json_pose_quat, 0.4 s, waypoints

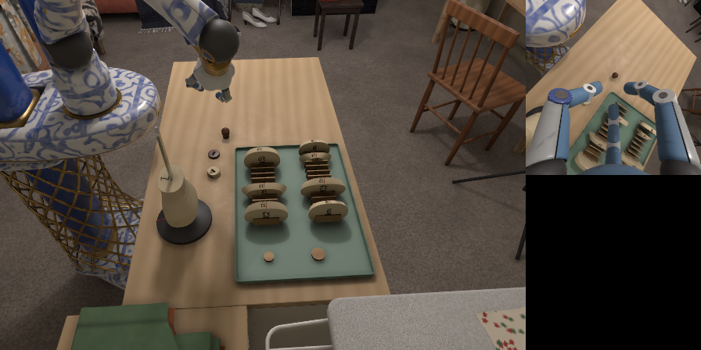R 408 -89 292, -15 61 -78, 98 17 -5, 37, tips 0 -27 147, 22 13 146, -23 14 147. Base. Camera 475 -846 803, 5 66 -75, 100 -8 0
{"arm": {"position": [0.408, -0.089, 0.292], "rotation": [0.268, -0.615, -0.716, -0.193], "gripper": 0.037, "thumb": [0.000, -0.027, 0.147], "index": [0.022, 0.013, 0.146], "middle": [-0.023, 0.014, 0.147]}, "base": [0.000, 0.000, 0.000]}

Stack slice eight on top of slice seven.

{"arm": {"position": [0.499, -0.080, 0.249], "rotation": [0.154, -0.433, -0.879, -0.128], "index": [0.023, 0.013, 0.146]}}
